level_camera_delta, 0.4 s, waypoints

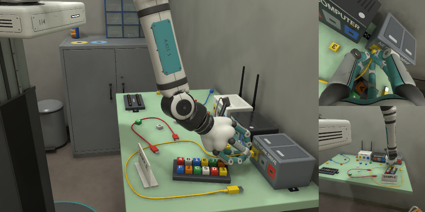R 242 427 684, 77 63 13, -3 24 -97, 12, tips 0 -14 146, 10 -3 140, 8 11 146, -7 11 144, -12 -5 144. Base. Camera 472, 0 39 92, 100 -1 0

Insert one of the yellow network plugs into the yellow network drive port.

R512495501500500499488t500512493i494502497m490486490r508487491l514506491 B500500500
